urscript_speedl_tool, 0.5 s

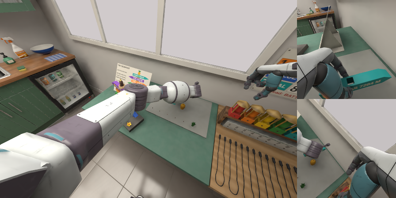R 500 314 362, -1 100 -1, 8 1 100, 34, tips 21 20 153, 21 96 155, 9 54 93. L 269 660 670, 17 93 34, 89 0 -45, 11, tips 21 -36 153, 25 -80 155, 9 -55 80. Base. Head 12 46. Camera 751, 0 71 70, 100 0 0

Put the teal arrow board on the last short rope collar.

speedl(in_tool([0.000, 0.000, 0.000, 0.00, 0.00, 0.00]), a=5) # right
rq_move(182) # right
set_thumb([0.000, 0.000, 0.000]) # right
set_index([0.000, 0.000, 0.000]) # right
set_middle([0.000, 0.000, 0.000]) # right
speedl(in_tool([-0.006, -0.114, -0.207, -0.25, -0.01, 0.63]), a=5) # left
rq_move(255) # left
set_thumb([0.000, 0.000, 0.000]) # left
set_index([0.000, 0.000, 0.000]) # left
set_middle([0.000, 0.000, 0.000]) # left
set_base([0.000, 0.000, 0.000])
set_head([0.00, 0.00])
